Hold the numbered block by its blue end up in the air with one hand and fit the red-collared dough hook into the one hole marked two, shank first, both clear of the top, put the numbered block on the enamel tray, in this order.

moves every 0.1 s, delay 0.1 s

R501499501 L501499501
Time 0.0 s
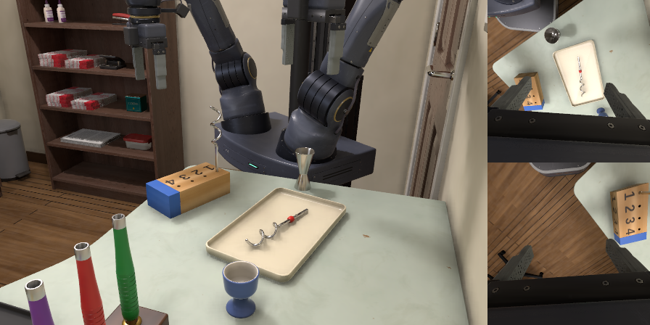C523 R448551486500600500557500418110e463489563 L531535443500600500557500418110e586486498

R501500500500498500500 L500501500
R501501499500495500500 L499504499501499499460
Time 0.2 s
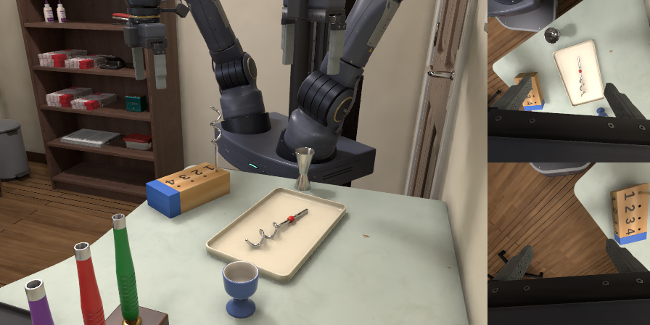C523 R449551486500600500558500418110e463489562 L531535443500600500557500418110e586486498

R502503496500489500500 L498510496501498498460
R503505492500483500500 L496515492502498498460
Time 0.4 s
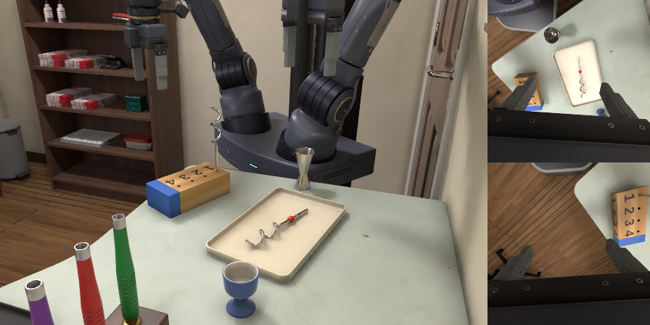C523 R449552485500600500563500423110e463490561 L531537442501600501558500418082e585485496

R503508489500477500500 L494520489503497497460
R504509487500473500500 L493523487503497496465
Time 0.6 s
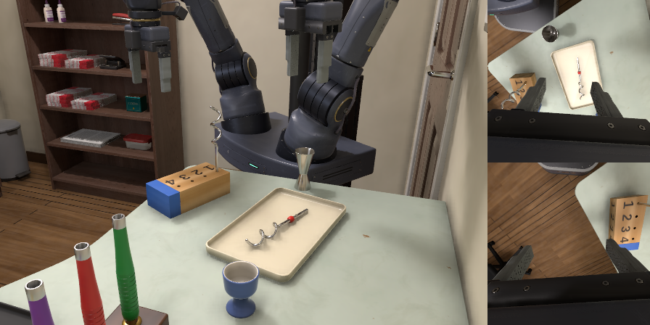C523 R450553482500600500575500433110e462491559 L530541439503600504559501420053e582485494

R504510485499470500500 L493526486503496496500
R504509485499470500500 L494526486503496496500
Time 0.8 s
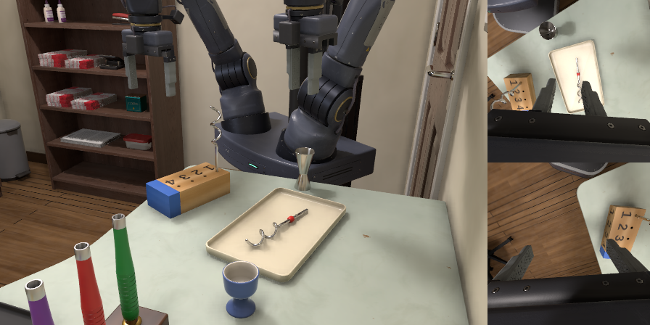C523 R450556479500600500587500451110e461493556 L528547436506600506562501421032e578484489

R504509486500470500500 L493526486503496496500
R505509485500469500500 L493526486503496496500
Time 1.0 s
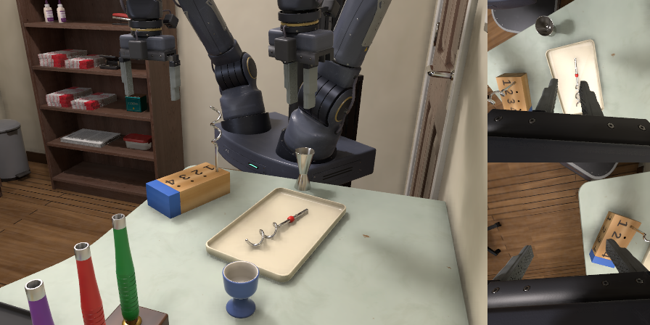C523 R451558475500600500596500472110e459495553 L527553433509599509564501423032e573484485

R505510485500470500500 L493525486503496496500
R504510485499470500500 L493526486503496496500
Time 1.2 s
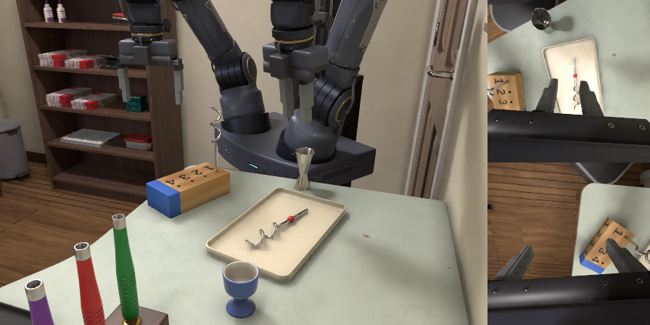C523 R452560472500600500600500494110e458497550 L525558429512599512566501425032e569484480

R504510486499470500500 L493526486504496496500
R504510486500469500500 L492526486504496496500
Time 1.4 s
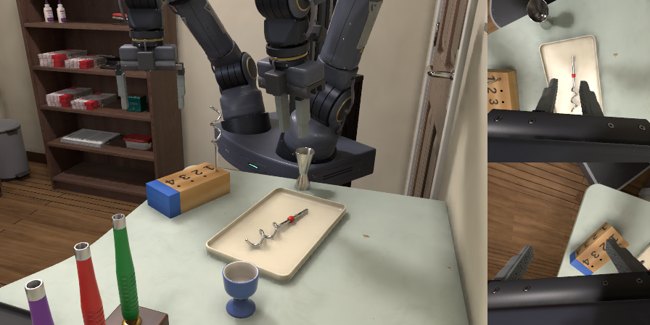C523 R453562469500600500599500516110e457499547 L524564426515598515568501427032e564485475

R504510486500470500500 L492525486503496496500
R504509485500470500500 L493525486503496496500
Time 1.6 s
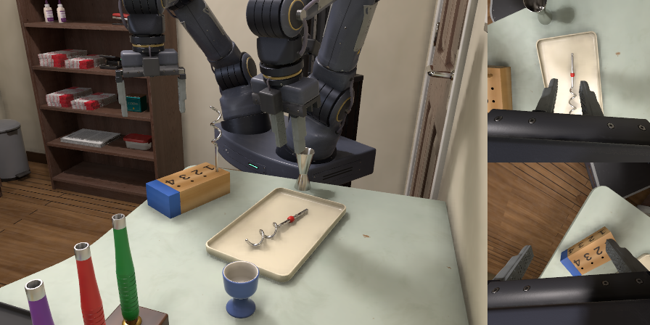C523 R454564465500600500593500537110e457502544 L522569423517597519571501429032e559487469

R504509486499470500500 L493525486503496496500
R505509486499470500500 L492525486503496496500
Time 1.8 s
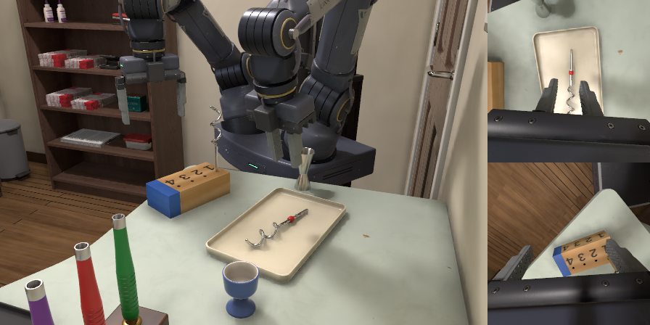C523 R455566462500600500582500557110e456505540 L520575419519596522573501431032e554489464

R504510486500470500500 L493524487503497497500
R504510485500470500500 L494521489503497497500
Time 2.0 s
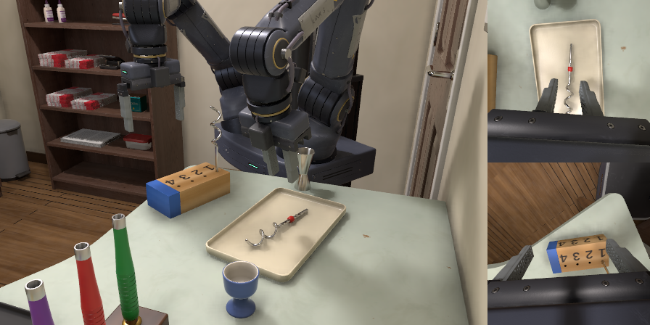C523 R455569459500600500569500573110e456507537 L519580416521595525574501433032e550492459

R505510485500469500500 L496517491502498497500
R504509485499470500500 L497510495501498498500
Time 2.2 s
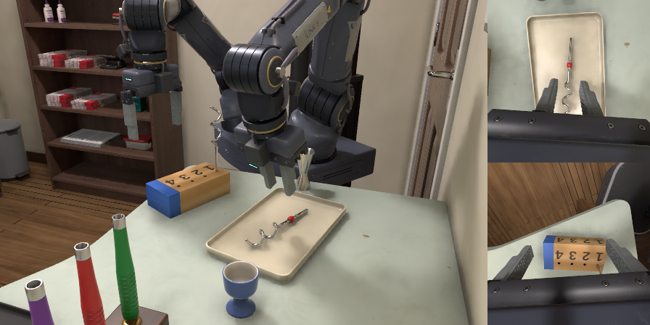C523 R456571455500600501550499586110e456511534 L518584414523593527576500434032e546495455

R505509486499470500500 L498505498
R504509486499470500500
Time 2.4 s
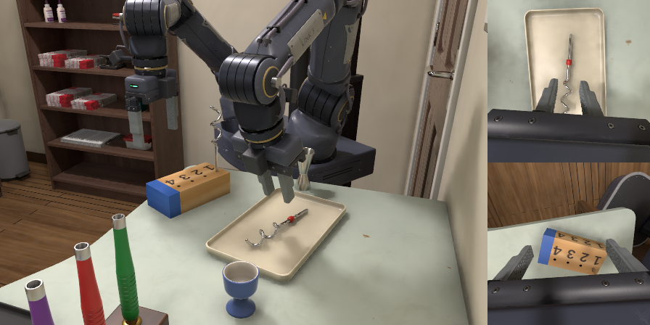C523 R457573452500600500530500595110e457514531 L517586413523593528576500435032e545496454

R504510486500470500500
R504510485500470501500
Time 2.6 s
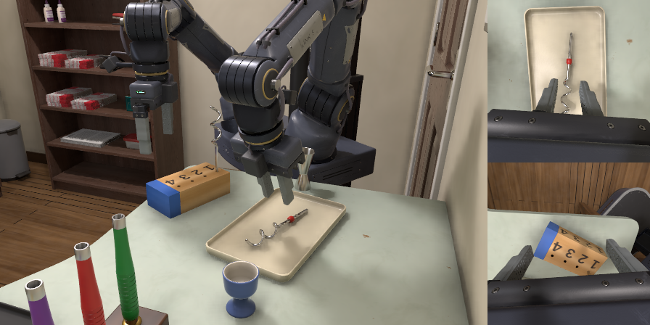C523 R458575449500600500509500600110e458517527 L517586413523593528576500435032e545496454

R505510485499469501500
R504509486499470500500
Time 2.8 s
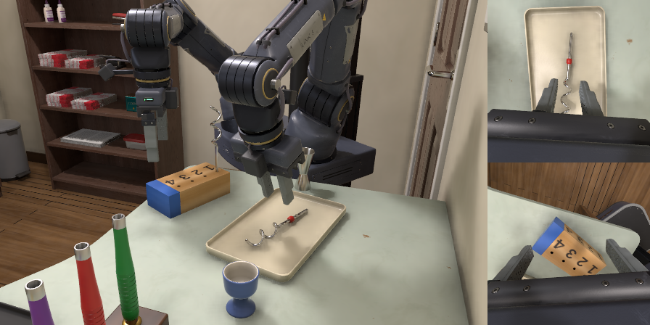C523 R459577445500600500487500599110e459520524 L517586413523593528576500435032e545496454

R504510485500470500500
R504510485500470500500
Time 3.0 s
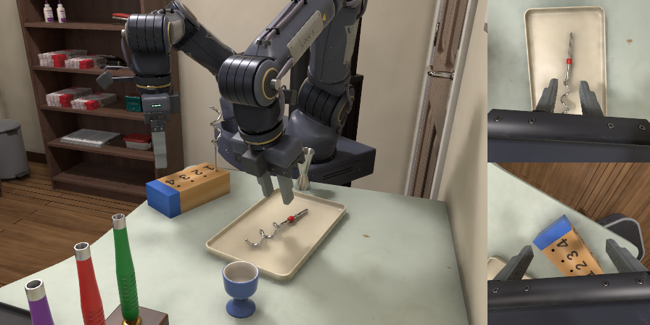C523 R460579442500600500465500594110e461524520 L517586413523593527576500435032e545496454

R505509486500471500500
R504507489499475500500
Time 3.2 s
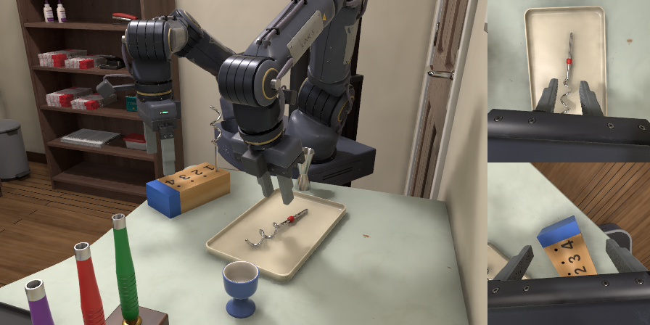C523 R461582439500600501446500584110e464528517 L517586413523593527576500435032e545496454

R503506491499480500500
R501504495500487500500
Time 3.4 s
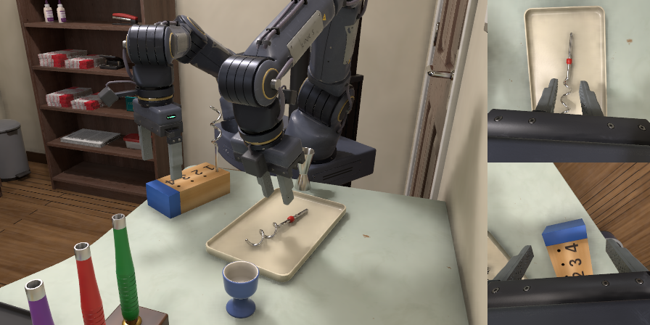C523 R461583436500600500434500575110e466531515 L517586413523593527576500435032e545496454

R501502498500493500500
hold
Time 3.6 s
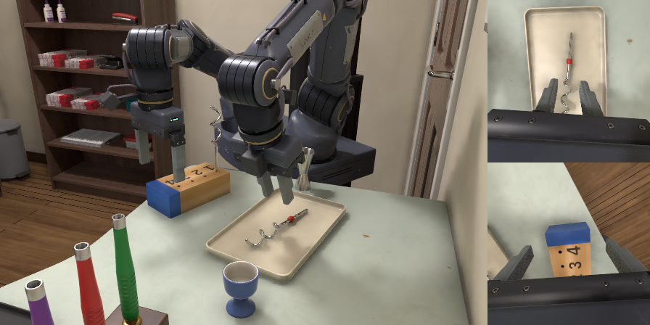C523 R461584436500600500430500571110e467533513 L517586413523593527576500435032e545496454

hold
hold
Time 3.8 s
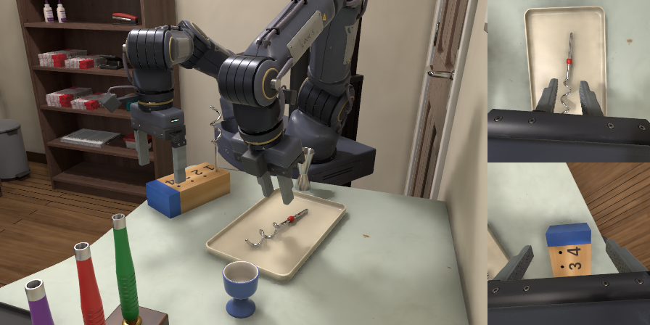C523 R461584436500600500429500571110e467533514 L517586413523593528576500435032e545496454

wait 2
R501498503 L501498502
hold
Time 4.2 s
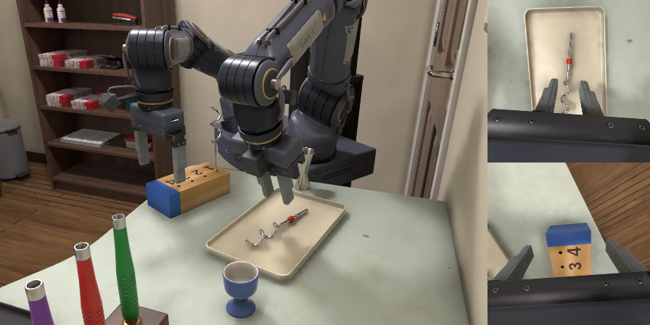C523 R461584436500600500429500571110e467532514 L517586413523593528576500435032e545496454

hold
hold
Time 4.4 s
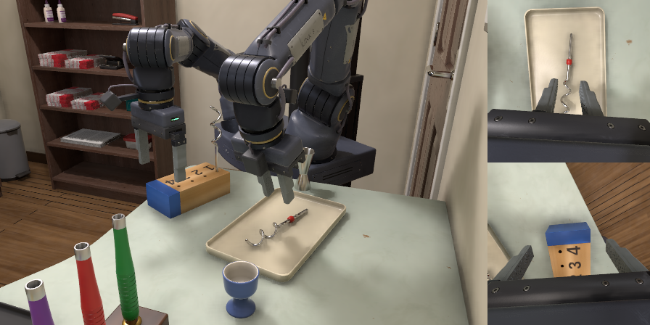C523 R461583436500600500430500571110e467532514 L517586414523593527576500435032e545496454

R500504501 L501503503
R500510501500500500492 L502508504500500500492
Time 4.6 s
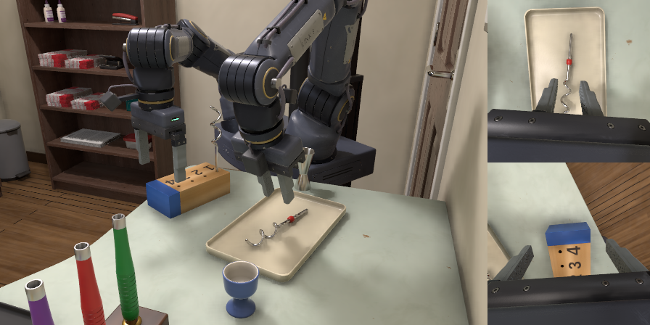C523 R461584436500600500430500571110e466532514 L517586414523593528576500435032e545496454

R500519501 L504516506
R500525500 L506522507
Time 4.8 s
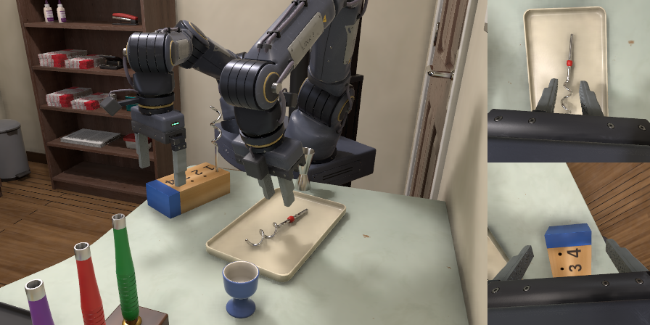C523 R461588436500600500430500571110e465533514 L518589415523593528576500435032e545496454

R500527500 L507524508
R500526501e491511500 L506523508
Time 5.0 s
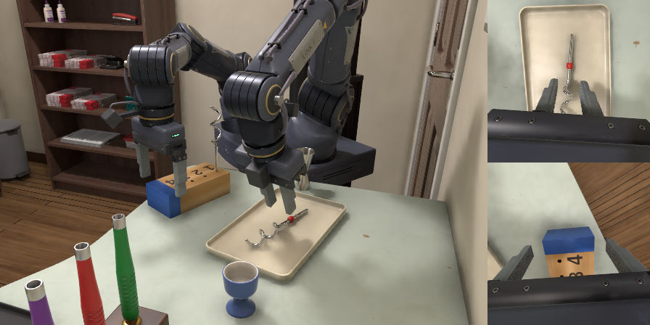C523 R461594435500600500430500571102e464535514 L519594416523593528576500435024e545497453

R500522502 L505519507
R501517501 L504514505
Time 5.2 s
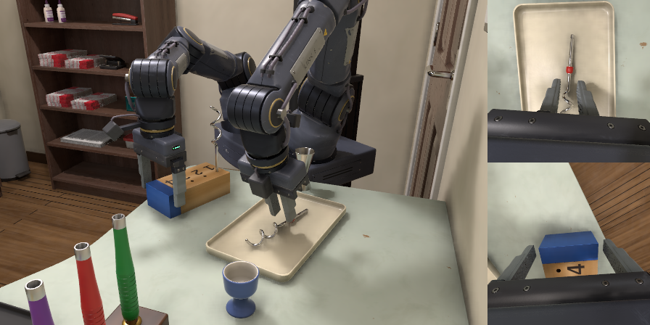C523 R461599435500600500430500571102e462537514 L520599417523593528576500435024e544497452

R501510501 L503508504
R501505502 L502504503
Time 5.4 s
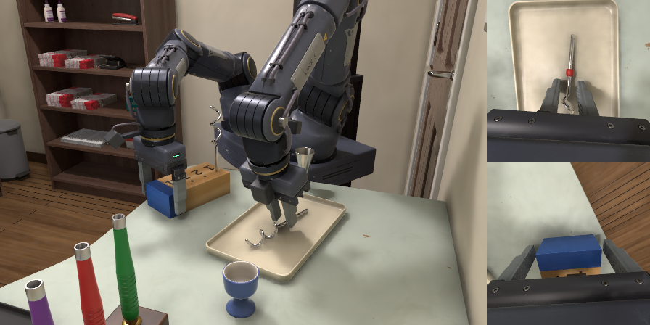C523 R461602435500600500430500571102e462538514 L521601418523593528576500435024e544498451

R500501502
hold
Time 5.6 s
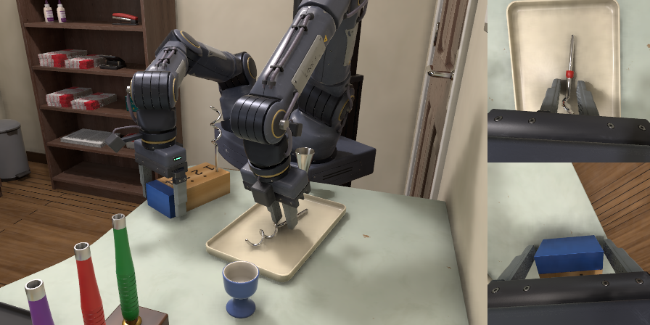C523 R461602435500600500430500571102e462538514 L521602418523593528576500435024e544498451

L500499501
R500499501500500500460 L500499501500500500476
R500499501500500500460
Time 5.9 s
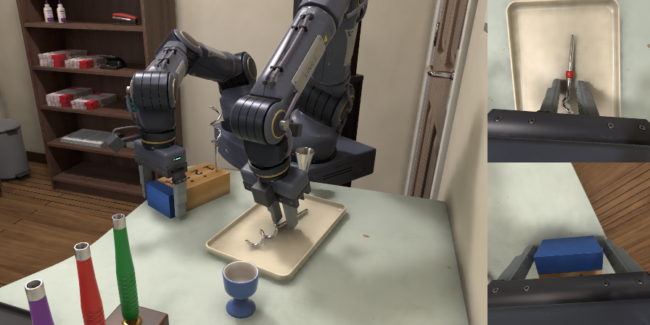C523 R461602435500600500430500571102e462538514 L521602418523593528576500435024e544498451

R501499501500500500460
hold
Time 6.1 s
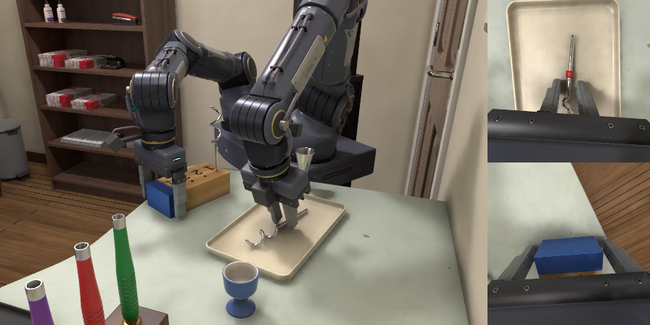C523 R461602435500600500430500571098e462538514 L521602418523593528576500435022e544498451

R501499501499500500460
R500499502499500500460
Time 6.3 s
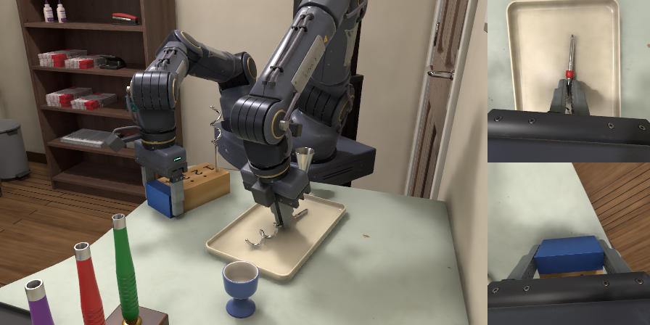C523 R461602435500600500430500571080e462538514 L521602418523593528576500435005e544498451

R500499502500500500490
R500499501500500500490
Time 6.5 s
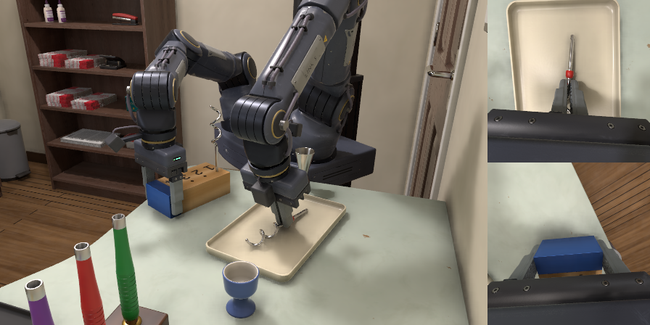C523 R461602435500600500430500571080e462538514 L521602418523593528576500435004e544498451

R500499501500500500490
hold
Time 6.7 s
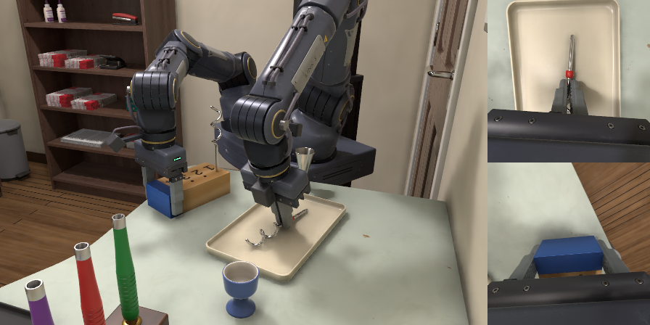C523 R461602435500600500429500571080e462538514 L521602418523593528576500435004e544498451

hold
hold
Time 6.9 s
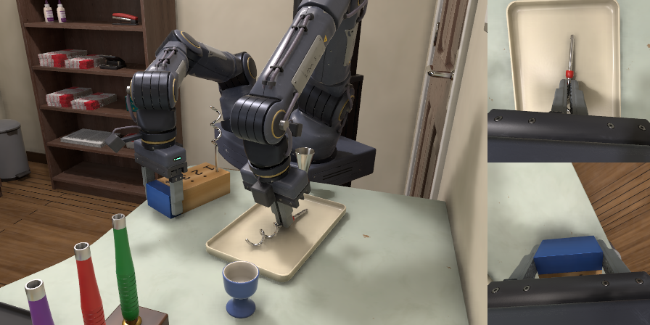C523 R461602435500600500429500571080e462538514 L521602418523593528576500435004e544498451

hold
hold
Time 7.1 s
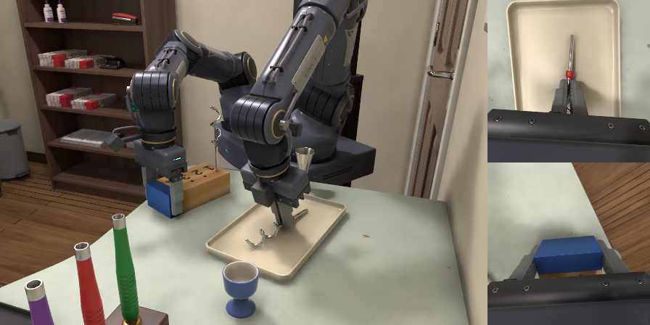C523 R461602435500600500429500571080e462538514 L521602418523593528576500435004e544498451

R500495502
R501491502
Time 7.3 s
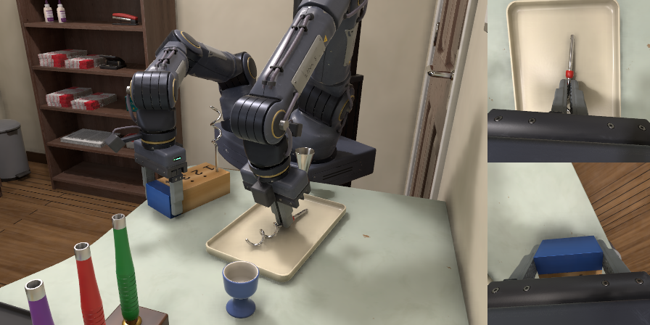C523 R461602435500600500430500571080e462538514 L521602418523593528576500435004e544498451

R501483503500502500500 L500498501
R502478504500505499500 L500495501
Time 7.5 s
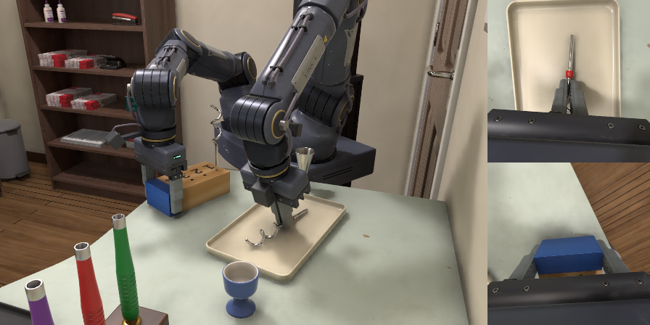C523 R461599435499600500430500572080e462536514 L521602418523593528576500435004e544498451

R503474505500511499500 L500487501499500501500
R505476507501517499500 L500478502498501502500
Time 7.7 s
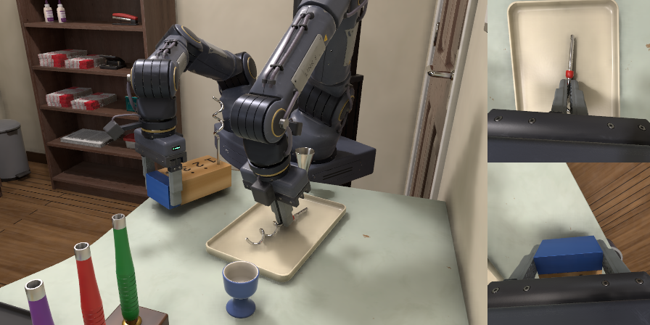C523 R462595436499600499436500576080e462534515 L521600418523593527576500435004e545497452

R505479510501523499500 L499471502497502505500
R506483511501527499500 L497468501495504509500
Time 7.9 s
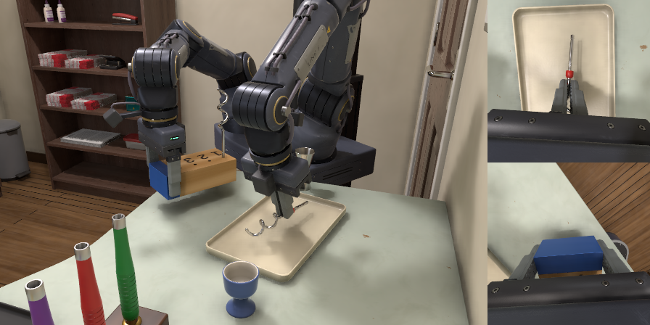C523 R463590437499600500449500586080e462531516 L521594418520595525575501434004e548494456

R506484511501528499500 L495468500492507515500
R507485511501529499500 L494469500489509520500
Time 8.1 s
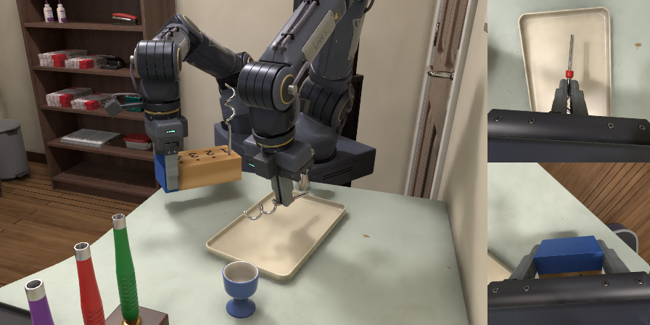C523 R464587439499600500468500595080e462528518 L520587418512597519572505430004e553490461

R507486511501529498500 L494471501488509523500
R507485510500529498500 L492471501488510524500
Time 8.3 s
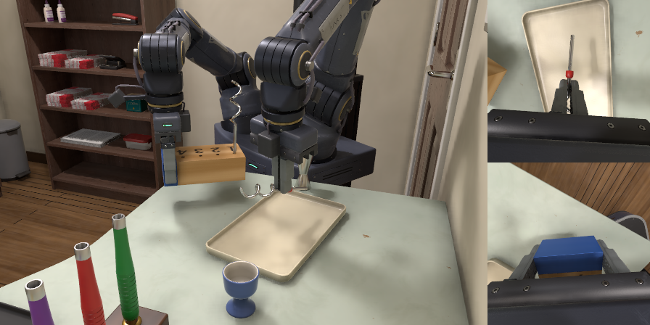C523 R465585441500600500489500599080e462525519 L518581418497599510566510425004e561487469

R507485509500529499500 L492471501487510524500
R507485508500529499500 L492471501487510524500
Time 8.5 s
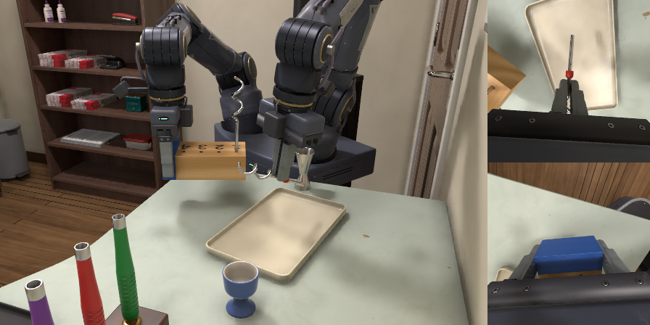C523 R466582443500600500510500599080e463522521 L517576418480598502558513419004e567484477

R506486507500529499500 L492470501487510524500
R506486506500529498500e501494504 L491469502487511524500
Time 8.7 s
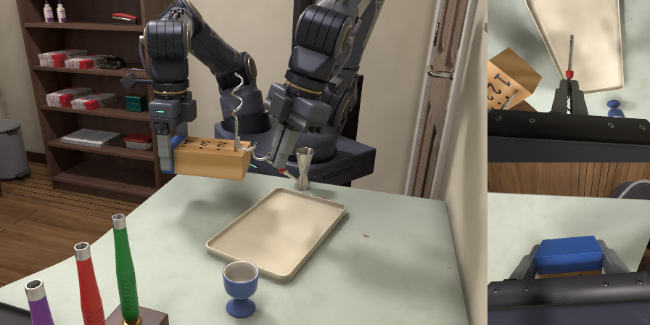C523 R468580444500600500531500595080e463519522 L515570418464593495550515414005e571483484

R506486505500529498500e502494505 L486466504486511525500
R507486505499529499500e503492504 L481463506487510525500
